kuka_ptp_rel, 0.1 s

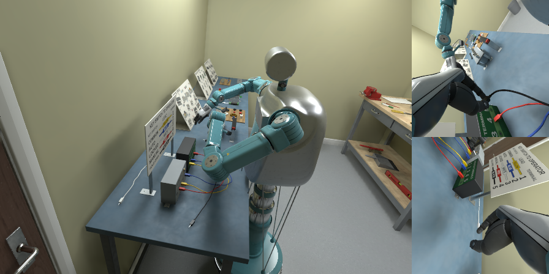R joints 41 83 -57 118 70 -29 -28, 452 -343 132, 40 -17 -90, 52 85 7, 10, tips 16 29 124, 15 65 125, 6 43 74. L joints 57 15 -70 118 47 -70 -6, 352 -88 157, 28 -7 -96, 2 100 -7, 0, tips 14 -35 124, 17 -56 126, 7 -45 63. Torso joints 382. Base. Camera 287 1014 770, 7 -88 -48, -99 -12 8

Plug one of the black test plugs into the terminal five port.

R: GRIP(10.3)
L: PTP_REL {A1 -1.21, A2 -1.00, A3 -1.36, A4 -3.62, A5 -1.46, A6 3.06, A7 -1.91}
L: GRIP(0.0)
